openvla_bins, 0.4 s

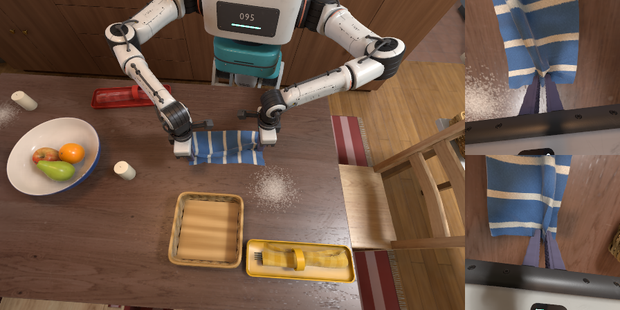R -157 5 812, -1 43 90, 4 90 -43, 10. L 108 -34 835, -2 42 91, -5 -91 42, 12. Base. Camera 754, 2 -43 -90

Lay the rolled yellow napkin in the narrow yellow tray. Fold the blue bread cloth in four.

128 132 126 128 128 128 35 129 132 126 128 129 127 31 128 128 128
